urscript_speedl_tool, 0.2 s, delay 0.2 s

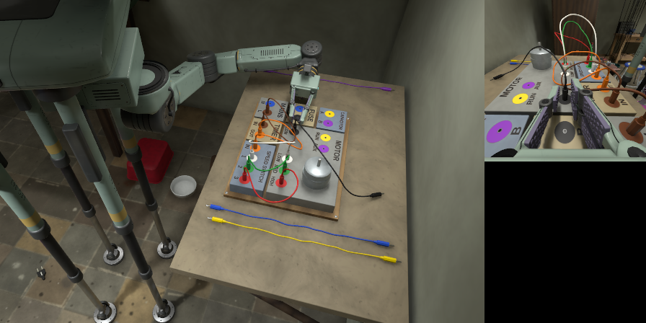R 161 762 834, -26 25 -93, -97 -2 26, 20. Base. Camera 845, 0 76 65, 100 0 0

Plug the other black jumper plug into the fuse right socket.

speedl(in_tool([0.222, -0.107, -0.002, -0.03, -0.69, 0.44]), a=5)
rq_move(213)
set_base([0.000, 0.000, 0.00])
